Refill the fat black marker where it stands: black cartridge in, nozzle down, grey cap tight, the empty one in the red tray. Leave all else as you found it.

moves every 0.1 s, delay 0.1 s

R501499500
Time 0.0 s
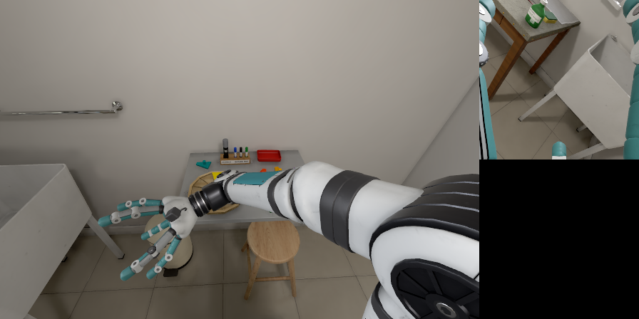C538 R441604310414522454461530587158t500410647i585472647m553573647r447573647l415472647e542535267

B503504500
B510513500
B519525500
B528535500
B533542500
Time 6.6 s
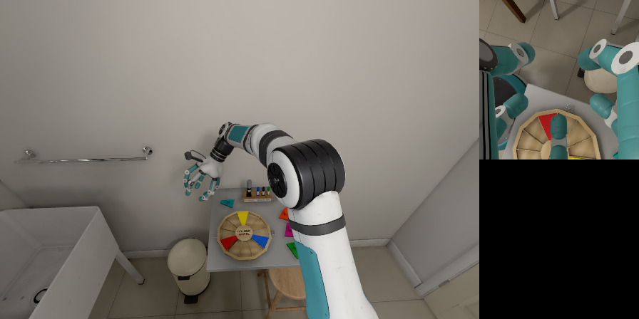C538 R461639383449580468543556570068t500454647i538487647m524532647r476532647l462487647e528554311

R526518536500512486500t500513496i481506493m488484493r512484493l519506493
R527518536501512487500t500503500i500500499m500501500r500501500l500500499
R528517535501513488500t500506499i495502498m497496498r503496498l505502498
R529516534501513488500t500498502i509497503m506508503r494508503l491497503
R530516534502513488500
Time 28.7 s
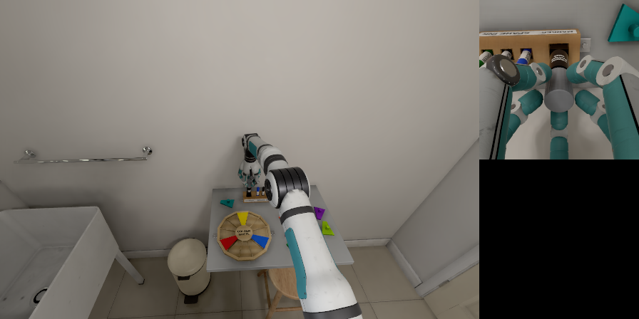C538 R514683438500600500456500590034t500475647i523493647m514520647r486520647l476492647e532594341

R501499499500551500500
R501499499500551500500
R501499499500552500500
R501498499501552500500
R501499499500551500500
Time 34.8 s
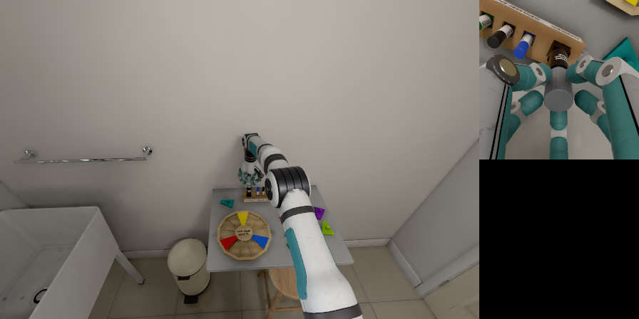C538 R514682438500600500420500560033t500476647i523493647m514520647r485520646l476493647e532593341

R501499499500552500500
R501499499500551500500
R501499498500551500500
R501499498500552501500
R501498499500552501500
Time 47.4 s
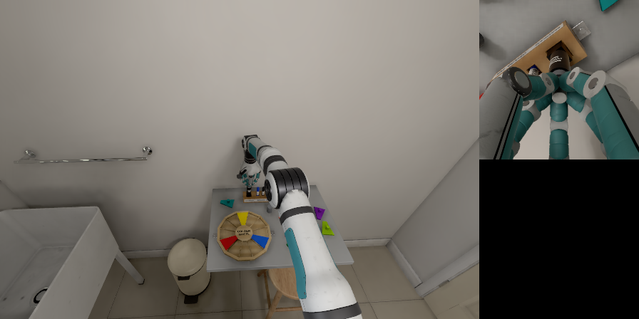C538 R514684439500600500495500600011t500487646i512496648m508511647r492511647l488496648e532594341

R501486499
R501486498
R501490498
R501494499
hold
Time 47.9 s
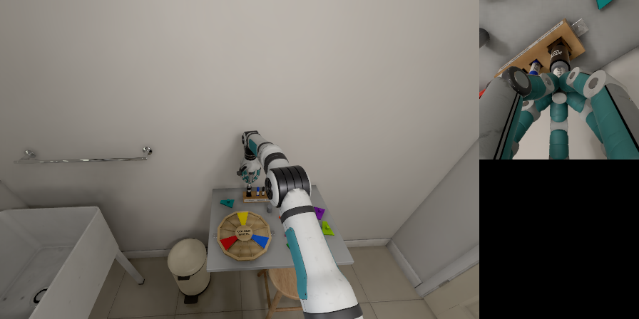C538 R514679439500600500495500600011t500487646i512496647m508511647r492511647l488496648e532592341

hold
hold
R501489498
R501477498
R502469499500500501500
R505469499500500502500
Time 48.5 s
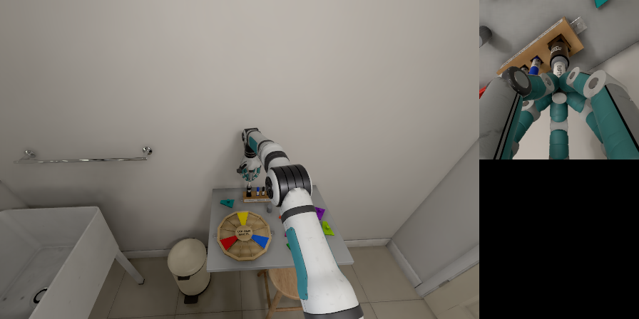C538 R514674439500600500495500600011t500487646i512496647m508511647r492511647l488496648e532590340

R518480500503500507500
R531494501507500512500
R539502502508500515500
R540506503508500515500
R540508503509500516500
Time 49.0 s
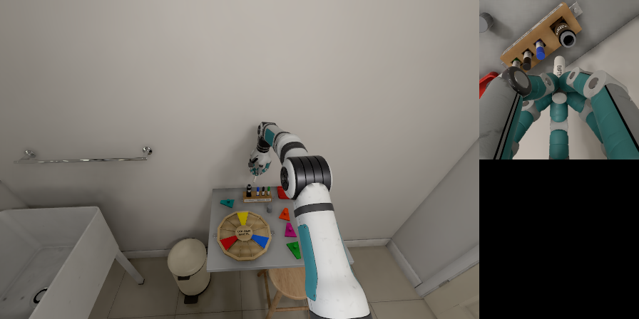C538 R527667440482598510496489599011t500487646i512496647m508511647r492511647l488496648e545578335

R540509502509500516500
R541509502509500515500
R542511503508500515500
R544515503508500515500
R546520504507500513500
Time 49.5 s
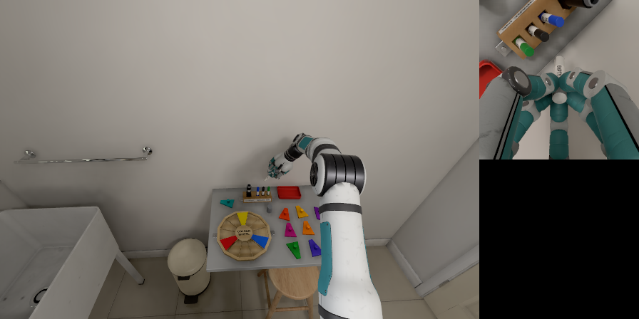C538 R546672443457587523501475597011t500487646i512496647m508511647r492511647l488496648e558578335

R545524504506500510500m497495498r504496497l507503497
R542527503504500508500
R538528503502500505500
R533527503502500502500
R525521502
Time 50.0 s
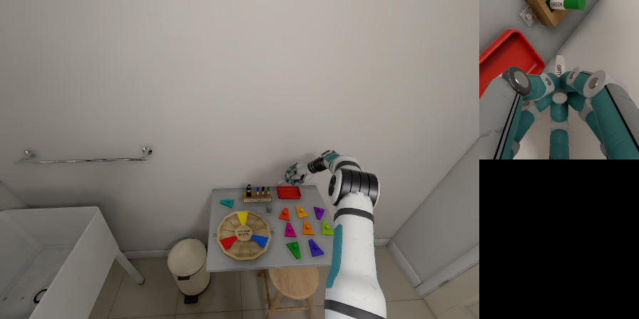C538 R570687445442575531506467594011t500487646i512496647m508511648r492511647l488496648e576599339

R516514500
R508507499
hold
hold
hold
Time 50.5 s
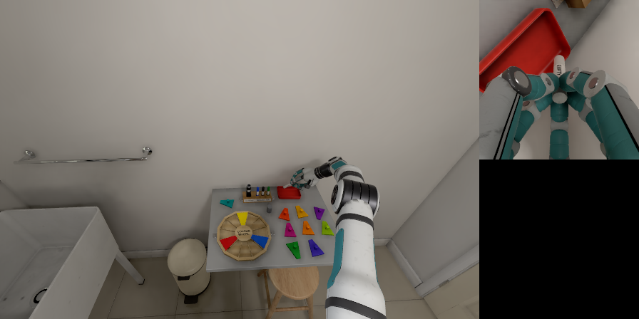C538 R577693446442575531506466594011t500487646i512496647m508511648r492511647l488496648e579604339

hold
hold
R498499500
hold
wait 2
R498507500m497495497r503495497l507502496
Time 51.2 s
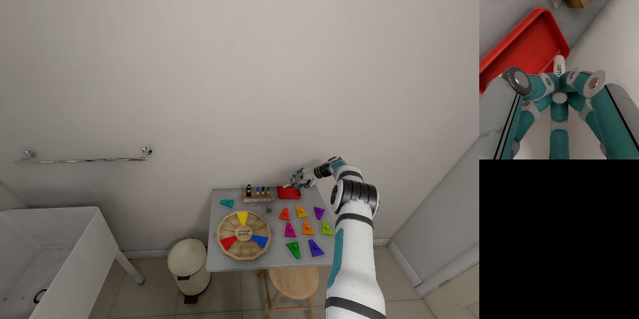C538 R576693446442575531506466594011t500487646i512496647m508511648r492511647l488496648e578604340

R496515501
R496519501
R499518500
R502515497
R505510495
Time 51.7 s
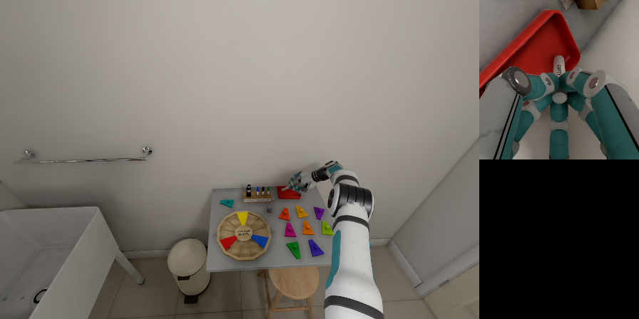C538 R575702447442575531506466594011t500487646i512496647m508511647r492511647l488496648e579611341

R504504496
hold
R500500499
hold
Rt500502499i496501498m498497498r503496497l506502497
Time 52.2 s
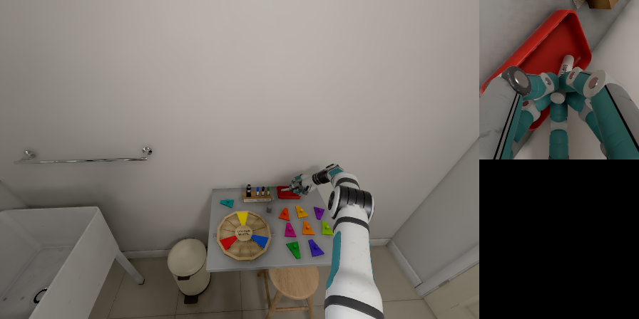C538 R576704446442575532507466594011t500487646i512496647m508510647r492511647l488496648e579612341

Rt500501499i499500499m499499499r501499499l502501499
Rt500499500i501500500m500501500r500501500l499500500
hold
Rt500499500i501500500m501501500r499501500
Rt500499500r499501500l499500500
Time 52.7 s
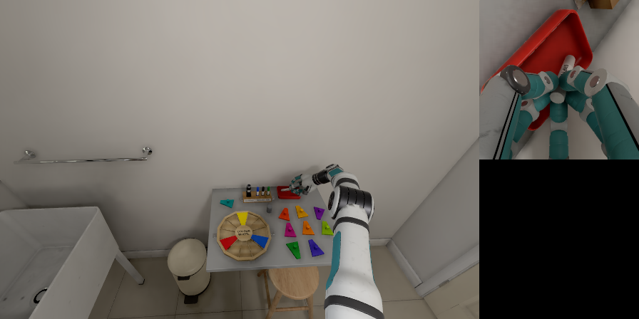C538 R576704446442575531506466594013t500485647i513495647m508512647r491512647l486495649e579612341

Rt500497500i503499500m502502500r498502500l497499500
Rt500494500i507498500m504505500r497505500l493498499
Rt500495500i506498500l494498499
Rr498503500l496499499
Rl499500499
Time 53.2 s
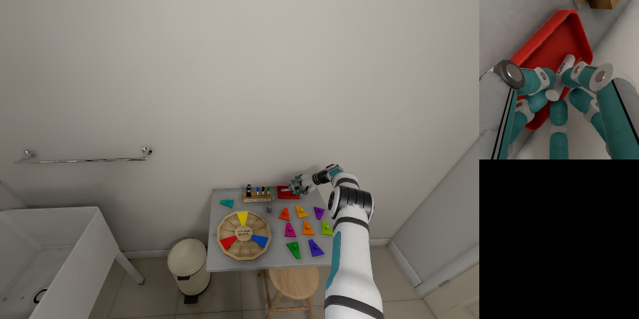C538 R576704446442575531506466594024t500480646i519494647m512516647r488516647l480494647e579612341

hold
R501498498
R507494495i500500499
R511488491499500499500
R502476489498500496500
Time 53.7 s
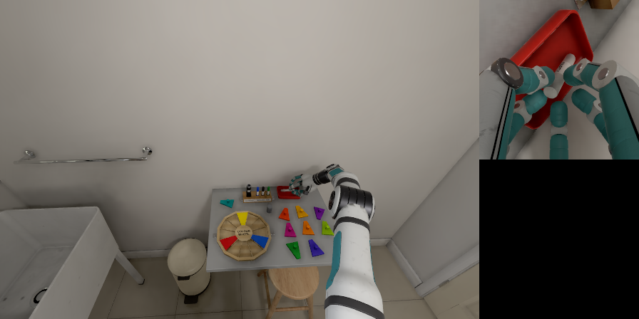C538 R578703445442575531506466594026t500479646i520493647m512517647r488517647l480494647e580611340

R489467488496500493500
R478462488495500490500
R475462489494500490500
R478469491495500492500
R485479494497499494500
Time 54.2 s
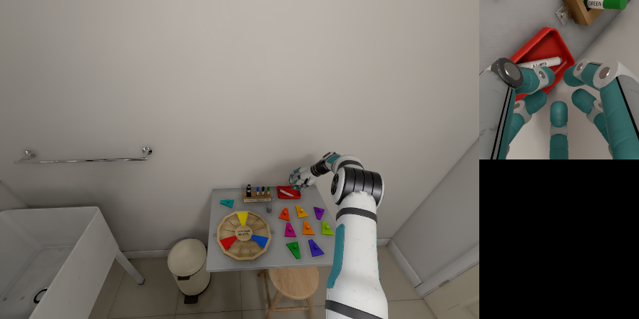C538 R571685439454585525502473596026t500479646i520493646m512517647r488517647l480494647e571585336

R493489497498499497500
R498496499499500499500
R500499499
hold
hold
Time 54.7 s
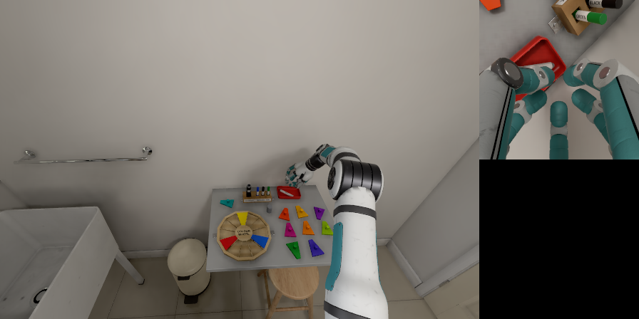C538 R568681438458588523501475597026t500479646i520493646m512517647r488517647l480494647e569583335

hold
Rt500497501i505499502m502502501r498503501l495498502
Rt500480506i520494506m512516505r489516505l474491507
Rt500457507i555482504m526536506r474536506l440480502
Rt500444501i581474485m530542502r468545501l424475488
Rt500452494i565479481m529541494r470541494l433478476
Rt500472493i537488482r482525493
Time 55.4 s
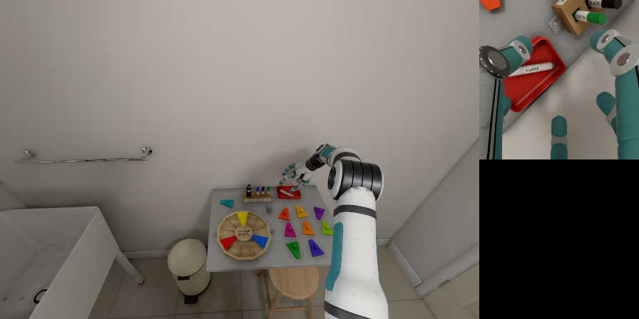C538 R568681438458588523501475597104t500438654i570477652m534547654r465548654l427476652e569583335

hold
Ri509497493l495499495
Ri507498495l498499498
Ri506498495l498499498
R498499499500500499500t500506500m498497500r502497500l497499497
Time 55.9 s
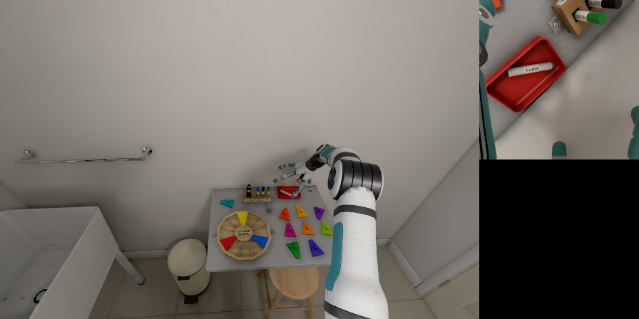C538 R568681438458588523501475597158t500410647i611464631m552573647r448572647l390464632e569583335

R495499499499500498500t500510500m496494500r504494500
R491499500498500497500t500511500m495492500r505492500
R488499500498500496500t500509500m494492500r506492500
R485499500497500495500t500507500m494492500r506492500
R482499500497500494500t500505500m494491500r506492500
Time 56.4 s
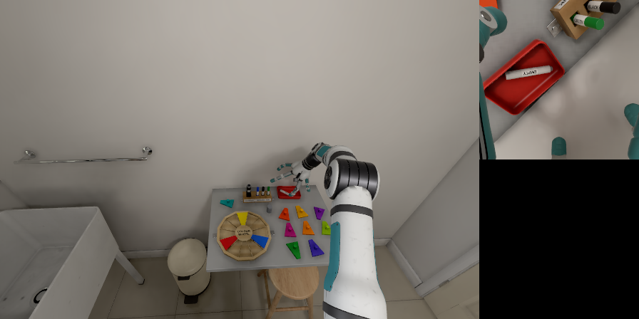C538 R565682438461590521500477597141t500423647i613463629m546564647r453564647l389464631e566582335

R480499500497500493500t500505500m494491500r506491500
R479499500496500492500t500505500m494491500r506491500
R478499501496500492500t500506500m493491500r506491500
R477499501496500492500t500507500m493491500r507491500
R477499500496500492500t500508500m493491500r507491500
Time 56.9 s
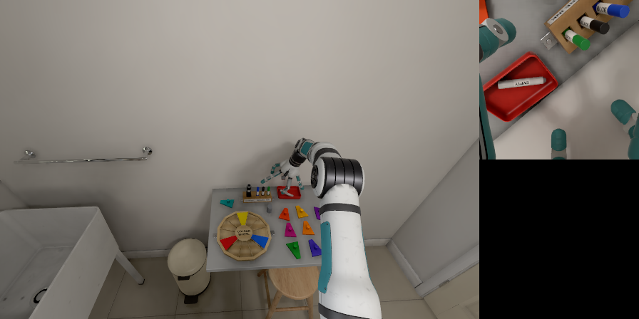C538 R554682439474596514497485599114t500432647i613463629m537551647r463551647l389464631e558582337

R477499500495500492500t500508500m493491500r507491500
R478500501495500492500t500508500m493491500r507491500
R478500501496500492500t500508500m493490500r507491500
R479501500496500493500t500508500m493490500r507491500
R479503500496500493500t500509500m493490500r507490500
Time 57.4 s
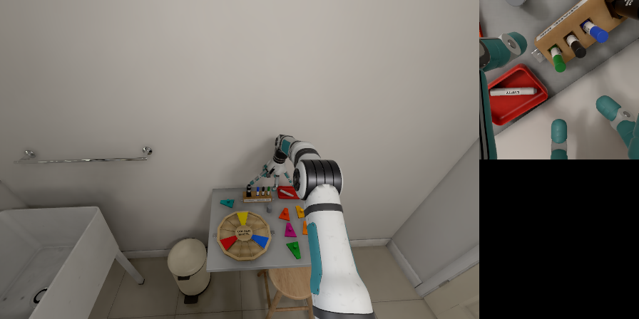C538 R541682439491599505495494600080t500445647i613463629m526536647r474536647l389464631e546587340

R483507500497500494500t500510500m493490500r507490500
R488510500498500495500t500511499m493491499r507490499
R493512500499500497500t500511499m493491499r507490499
R496513499499500499500t500511500m497495500r504495500
R498511499t500511500m497496500r503496500
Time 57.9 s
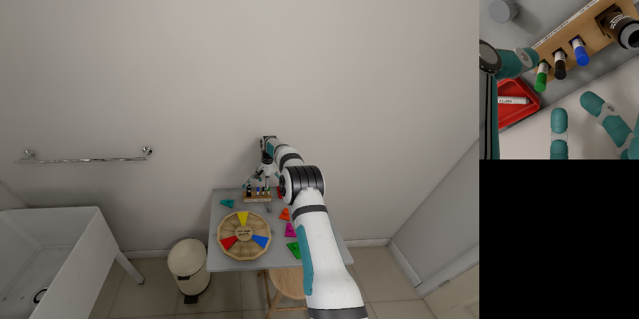C538 R534688440500600500495500600046t500461647i613463629m516522646r484522647l389464631e541594343

R500511498t500511500m498497500r502497500
R501510499t500511500m498497500r502497500
R501510499t500507497i498500502m496494497r505494497l499500499
R501509499t500501500i499500500m499499500r501499500l498499498
R501507499t500501500
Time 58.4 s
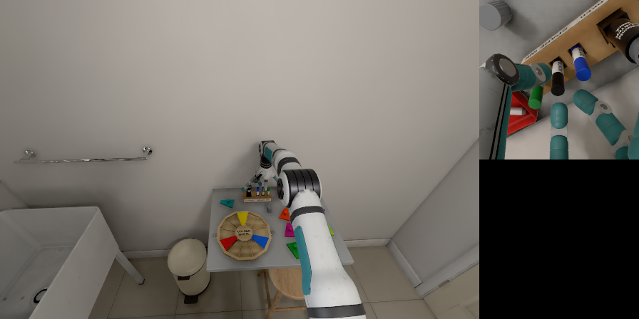C538 R533694440500600500495500600026t500477645i613463629m512516645r488516646l390464632e541597344

R501504499t500507498i499500501m497496498r503495498l499500499
Rt500518491i499501501m491487492r509487492l502501502
Rt500500501i504499497m501501501r499502501l498500498
hold
Rt500491505m506508504r494508504
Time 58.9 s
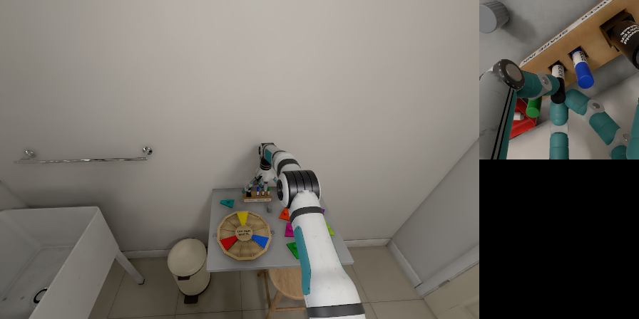C538 R533696440500600500495500600016t500483644i611464631m509513644r491513644l390464632e541598344

Rt500496502m503504502r497503502
Rt500499500r499501500l497499497
R502499499
hold
hold
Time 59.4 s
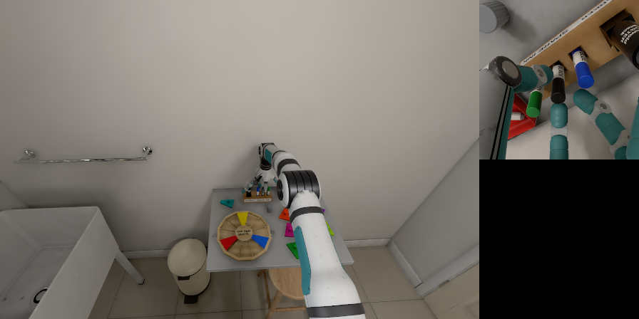C538 R533696440500600500495500600029t500478647i612464630m513518647r487518647l389464631e541598344

R501499498l497499497
hold
Rm500500499
R501499499
hold
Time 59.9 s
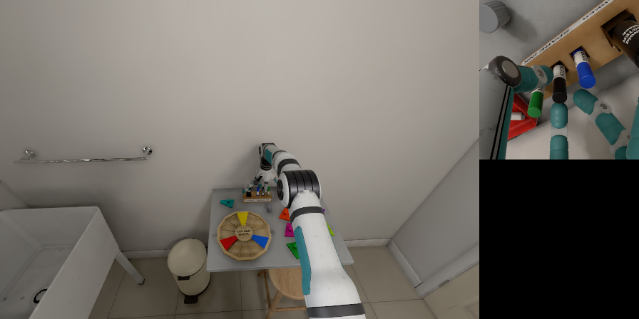C538 R533696440500600500495500600029t500478646i612464630m513518647r487518646l388464630e541598344

Rt500503500m498497500r502498500l499499499
Rt500505500r503496500
Rm497497500
Rt500505500m497496500r503496500l499500499
Rt500505500m497496500r503496500
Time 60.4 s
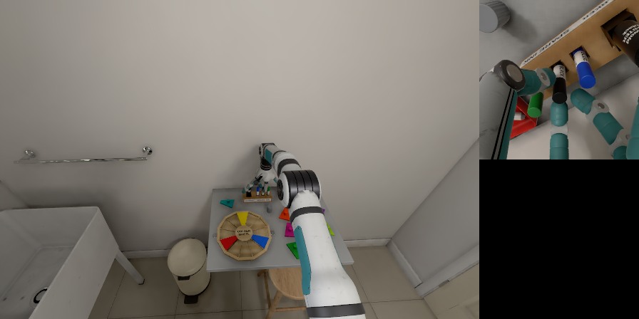C538 R533696440500600500495500600020t500482646i612464630m511515646r489515647l388463630e541598344

Rt500505500m497496500r503496500
Rt500505500m497496500r503495500
Rt500503500m497496500r503495500
Rt500502498i501500499m499498498r502498498
Rt500504497i499500501m498498497r502498497l501500501
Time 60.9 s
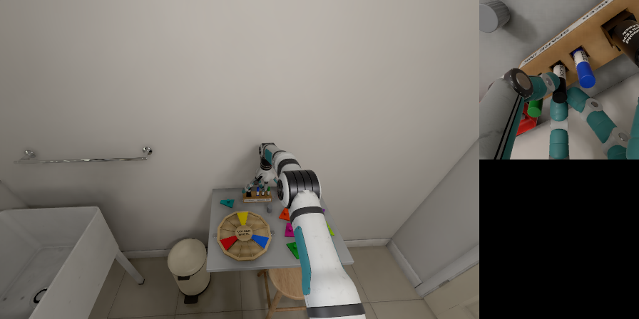C538 R533696440500600500495500600011t500487648i612464630m508511648r492511648l389464631e541598344

R501495499i497501502l502501502
R501485499i497501503m498498499l503501503
R501475499t500503498
R501466499i495501504l503501502
R501460498i497501502
